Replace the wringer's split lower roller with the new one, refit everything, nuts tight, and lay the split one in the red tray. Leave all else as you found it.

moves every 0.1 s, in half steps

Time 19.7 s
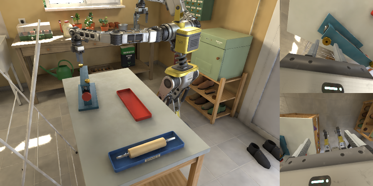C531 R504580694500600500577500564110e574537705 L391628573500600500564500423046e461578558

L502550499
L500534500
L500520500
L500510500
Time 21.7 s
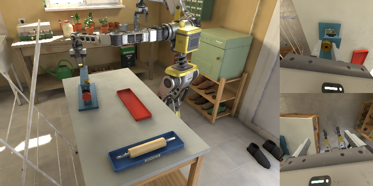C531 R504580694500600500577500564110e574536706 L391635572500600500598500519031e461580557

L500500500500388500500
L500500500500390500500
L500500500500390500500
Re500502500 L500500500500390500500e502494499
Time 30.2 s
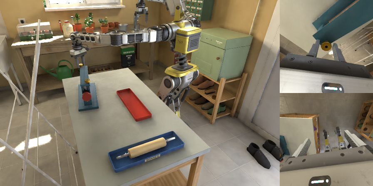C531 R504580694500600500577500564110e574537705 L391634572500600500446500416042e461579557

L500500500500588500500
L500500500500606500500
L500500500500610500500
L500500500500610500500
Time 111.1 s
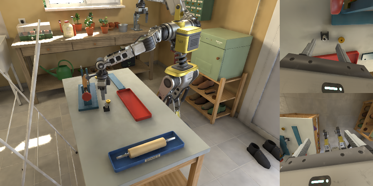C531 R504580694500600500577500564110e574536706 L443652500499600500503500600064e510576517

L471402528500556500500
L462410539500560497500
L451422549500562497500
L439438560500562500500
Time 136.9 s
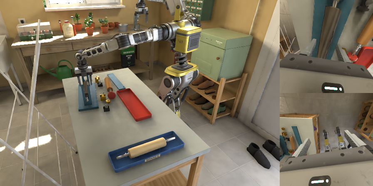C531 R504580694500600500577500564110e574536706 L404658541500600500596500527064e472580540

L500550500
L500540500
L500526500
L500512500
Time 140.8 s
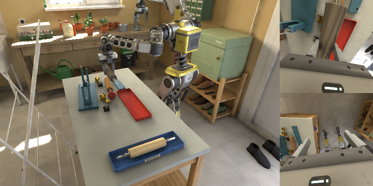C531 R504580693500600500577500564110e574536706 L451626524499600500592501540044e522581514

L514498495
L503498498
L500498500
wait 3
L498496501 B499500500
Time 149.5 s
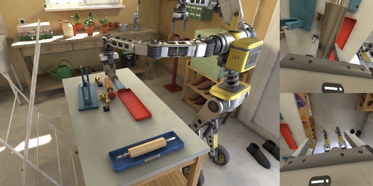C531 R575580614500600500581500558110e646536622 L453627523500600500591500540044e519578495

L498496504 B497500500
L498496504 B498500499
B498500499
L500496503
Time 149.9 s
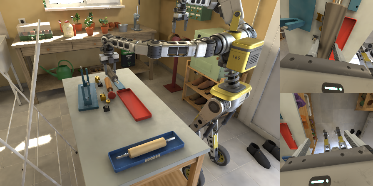C531 R575580613500600500581500558110e646536621 L453627523500600500592500540044e519577495

hold
R500500500
hold
hold
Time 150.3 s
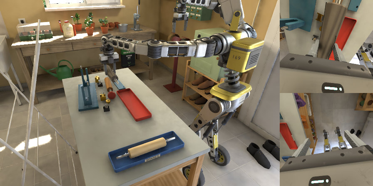C531 R575580613500600500581500558110e646536621 L452627523500600500592500540044e519577496

L504486499
L509480499
L524494493
L544518486
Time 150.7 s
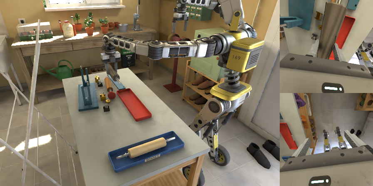C531 R575580613500600500581500558110e646536621 L456626522499600500592501540044e520577492

L562544481
L572562481
L577572480
L574576480
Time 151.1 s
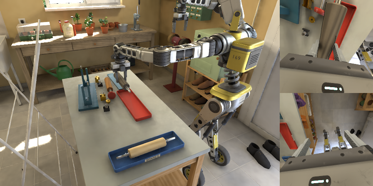C531 R575580613500600500581500558110e646536621 L472640518499600500592501540044e526580474

L569580480
L566582483
L557582484
L547576487
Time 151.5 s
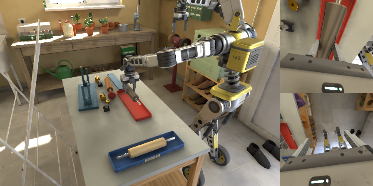C531 R575580613500600500581500558110e646536621 L485659514500600500591500540044e531579465

L529558492
L512536496
L504514499
hold
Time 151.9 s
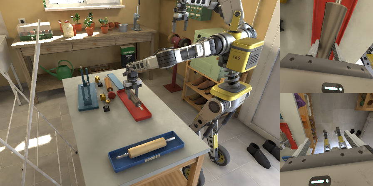C531 R575580613500600500581500558110e646536621 L488666514500600500591500540044e531580465

L500496500
hold
L500498500
L500508500
L500518500500498500500
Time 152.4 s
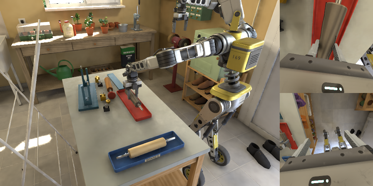C531 R575580613500600500581500558110e646536621 L488667514500600500591500540044e531580466

L500528500500496500500
L500532500
L500526500
L500516500
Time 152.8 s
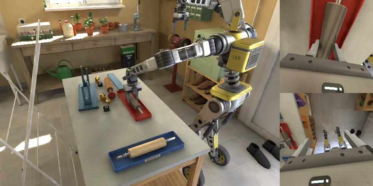C531 R575580613500600500581500558110e646536621 L488674514500600500591500542044e530582468

L500506500
hold
hold
L500500500500500500512
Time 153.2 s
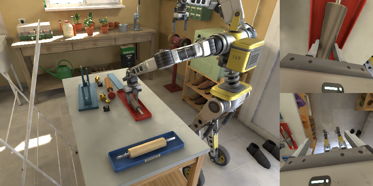C531 R575580613500600500581500558110e646536621 L488675514500600500591500542044e529582468

hold
hold
hold
hold
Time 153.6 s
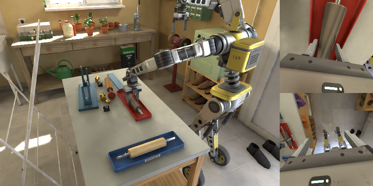C531 R575580613500600500581500558110e646536621 L488675514500600500591500542056e529582469

hold
hold
hold
L500486500
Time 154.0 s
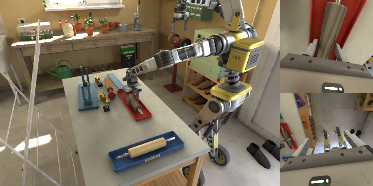C531 R575580613500600500581500558110e646536621 L488675514500600500591500542056e529582469

L500470500
L502456499500498500500
L503450490500496500508
L509454467500488500500
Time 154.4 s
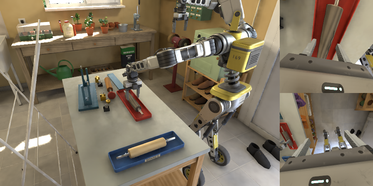C531 R575580613500600500581500558110e646536621 L488665512500600500590500544064e532580465

L516464440500480500500e537480449
L523470418502470499500e551480440
L526474406502462499500e559478438
L526476398500458500500
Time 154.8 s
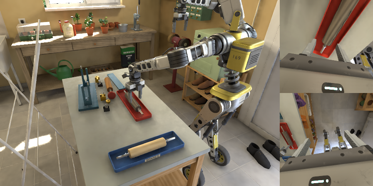C531 R575580613500600500581500558110e646536621 L493659493500600500576500565064e542575453

L528480397500454500500
L526482398499450498500
L526484398499448498500
L528484397500448500500e565482467
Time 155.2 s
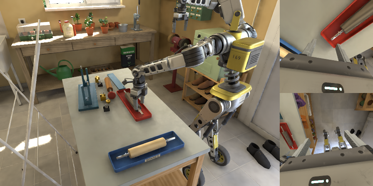C531 R575580613500600500581500558110e646536621 L499655471500600500546500589064e556569443

L527486396500446500500e562488471
L527488396500446500500e557488477
L528488397500448500500e549488483
L528490397499450498500e544492486
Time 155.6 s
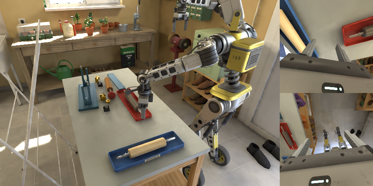C531 R575580613500600500581500558110e646536621 L505652448500600500507500600064e569566438

L528492397499450498500e538500488
L527494396500454500500
L525496397500458500500
L526502401500464500500
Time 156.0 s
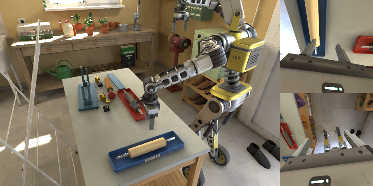C531 R575580613500600500581500558110e646536621 L511651425500600501473499596064e576567435

L524508412498470501500
L518514438497480500500
L509516467499490498500
L501512487500496500500
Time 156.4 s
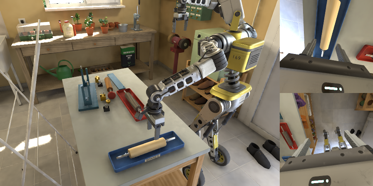C531 R575580613500600500581500558110e646536621 L515654413500600500460500592064e578570435

hold
hold
hold
L493506497
L487518495
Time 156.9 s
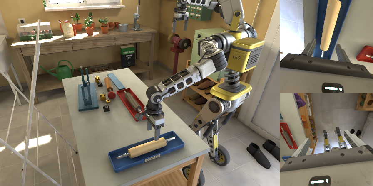C531 R575580613500600500581500558110e646536621 L514655413500600500460500592064e577571435

L475536493500498500500
L469550490
L475558493
L489560498
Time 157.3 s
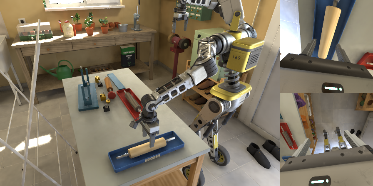C531 R575580613500600500581500558110e646536621 L509665411500600500459500591064e569579436

L499556498
L500548500
L500534500
L500520500
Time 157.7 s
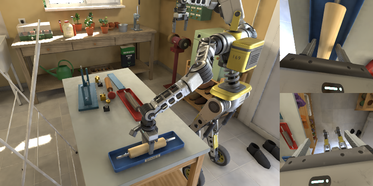C531 R575580613500600500581500558110e646536621 L508675411500600500459500591064e566586438

L502508499
L500502500
hold
L500500500500498500460
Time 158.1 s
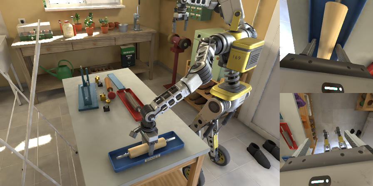C531 R575580613500600500581500558110e646536621 L508676411500600500459500591064e566587438

L500500500500498500460
L500500500500500500460
L500500500500500500490
L500500500500500500490
L500500500500500500490
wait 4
L500488500
L500472500
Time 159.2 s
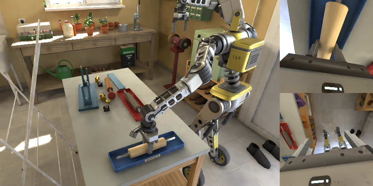C531 R575580613500600500581500558110e646536621 L508676411500600500459500591044e566586438

L500454500
L499442506500496500500
L493438525500486500500
L485440545500476500500
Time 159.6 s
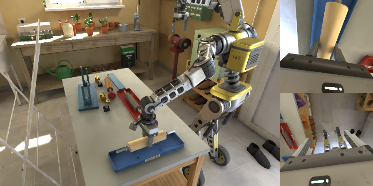C531 R575580613500600500581500558110e646536621 L508665413500600500454500589044e569579436

L478442562500466500500
L478444572500458500500
L476448573500454500500
L478452569500452500500
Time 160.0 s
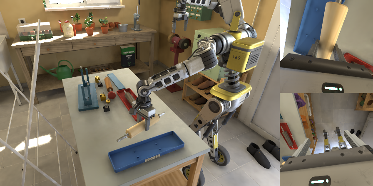C531 R575580613500600500581500558110e646536621 L503653428500600499430501571044e568569437

L477456568502454499500
L478458567501454502500
L479460564501452502500
L479460564500452500500
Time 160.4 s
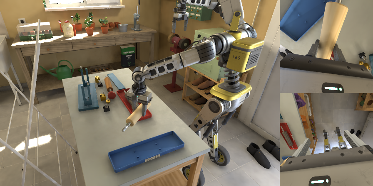C531 R575580613500600500581500558110e646536621 L498644443500600500409500542044e565562440

L477460568500454500500
L476460571500454500500
L478456572500454500500
L475456576501454502500
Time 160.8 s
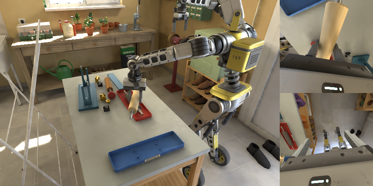C531 R575580613500600500581500558110e646536621 L493635458500600499400500508044e560559443

L475456576501458502500
L476460571502466499500
L483470552502478499500
L490480531500486500500
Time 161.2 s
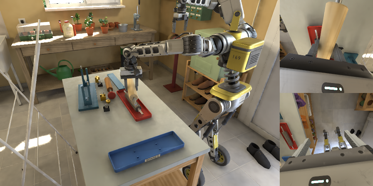C531 R575580613500600500581500558110e646536621 L488628473501600500402501483044e553558447

L495488513
hold
L500498500
hold
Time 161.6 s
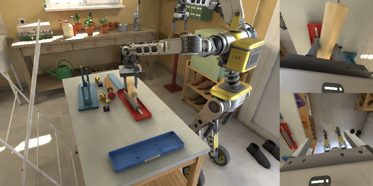C531 R575580613500600500581500558110e646536621 L487626475501600500402501480044e553558448

hold
B505500500
B513500501
B523500503
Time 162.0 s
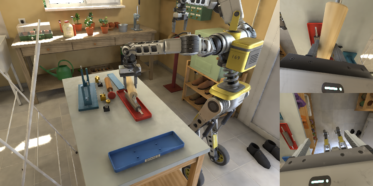C531 R574580615500600500581500558110e645536623 L486626476500600500402500480044e551558450

B532500503
B541500504
B548500505
B554500505
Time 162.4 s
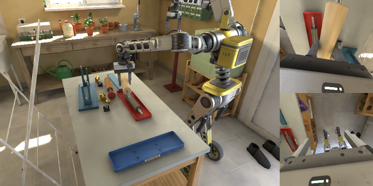C531 R563580628500600500580500559110e634536637 L477626488500600500402500479044e542558462

B559501506
B564501506
B566500506
B568500507
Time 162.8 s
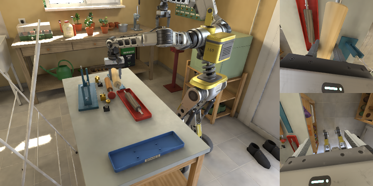C531 R544580649500600500579500561110e615536659 L461627507501600500403501477044e527558483

B568500507
B567501507
B564501506
B560500506
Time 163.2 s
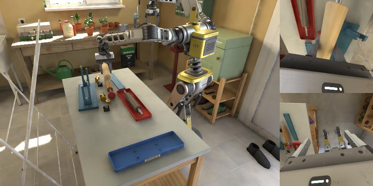C531 R524580671500600500578500563110e595536682 L444627527501600500403501475044e510558504

B555500505
B550500505
B543500504
B535500504
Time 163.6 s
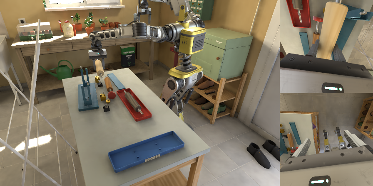C531 R509580687500600500577500564110e579536699 L430627543501600500404501473044e498558520

B526500503
L502496499501500502500 B516500502
L502496499 B507500500
hold
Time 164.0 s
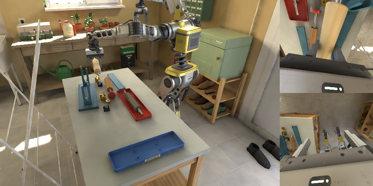C531 R503580693500600500577500564110e574536706 L426627548500600500404500473044e493558526

hold
hold
hold
L500486500
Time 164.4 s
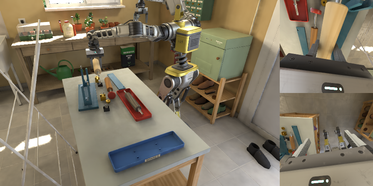C531 R504580693500600500577500564110e574536705 L426627548500600500404500473044e493558526

L499474498
L488462496
L474460494
L450480489
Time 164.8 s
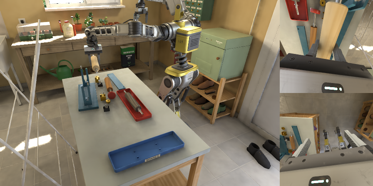C531 R504580693500600500577500564110e574536705 L423620547500600500404500473044e492558527

L433508481
L430536481
L437556483
L453566489
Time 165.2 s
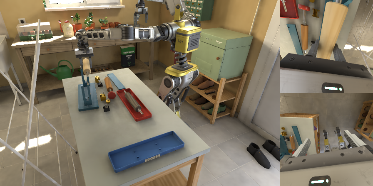C531 R503580693500600500577500564110e574536705 L408627543501600501404501473044e480566534

L471566494
L487548495
L496528498
L500510500
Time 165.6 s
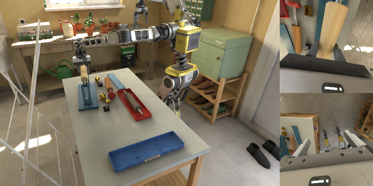C531 R503580693500600500577500564110e574536705 L404638542500600500404500473044e475571537

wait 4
L502496499
hold
hold
hold
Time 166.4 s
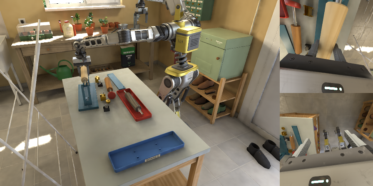C531 R504580693500600500577500564110e574536705 L404639542500600500404500473044e475571537

L500506500
L500518500
L500530500
L500540500
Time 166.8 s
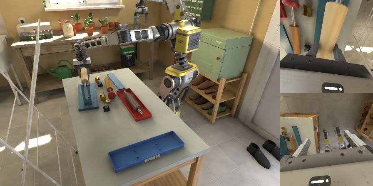C531 R504580693500600500577500564110e574536705 L404643542500600500404500473044e475572537

L501552502
L501558502
L502560499
L502560499
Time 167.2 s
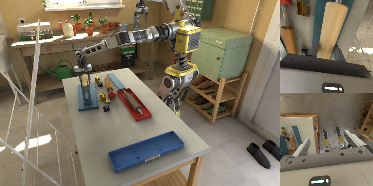C531 R504580693500600500577500564110e574536705 L404656542500600500404500473044e472576540

L500554500
L500546500
L500532500
L501518502
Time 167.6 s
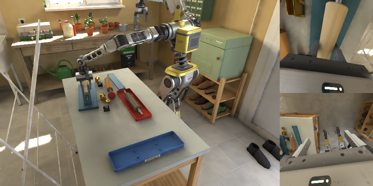C531 R503580693500600500577500564110e574536705 L404667542500600500404500473044e470581543

hold
hold
hold
L503500500500500500520
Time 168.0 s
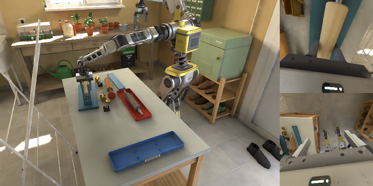C531 R503580693500600500577500564110e574536705 L404668542500600500404500473044e469582543

hold
hold
hold
hold
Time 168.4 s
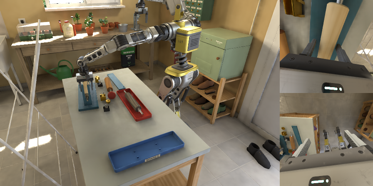C531 R504580693500600500577500564110e574536705 L405668542500600500404500473064e470581543

hold
hold
hold
L498502501
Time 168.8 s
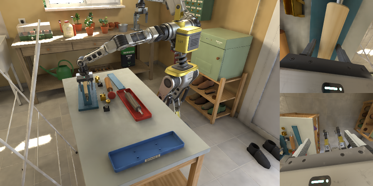C531 R504580693500600500577500564110e574536705 L405668542500600500404500473064e470581543

hold
hold
hold
hold
